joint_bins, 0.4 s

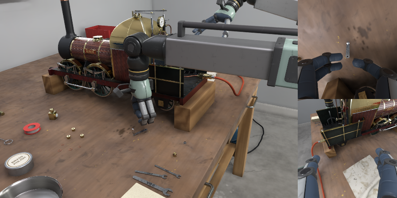R joints 28 100 178 54 -101 3, 644 -267 232, 30 75 -59, 93 -36 2, 126, tips 0 -75 146, 12 74 147, -12 74 147. L joints 2 91 225 0 -91 144, 694 197 47, 0 0 -100, 84 -55 0, 20, tips 0 19 129, 12 -18 130, -12 -18 131. Torso joints 609. Camera 297 777 463, 48 -76 -44, -86 -52 -4

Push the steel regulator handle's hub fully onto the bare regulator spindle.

128 128 128 128 128 128 255 128 128 128 128 128 128 128 128 128 127 118 126 128 138 133 40 128 128 128 128 128 128 128 128 128 128
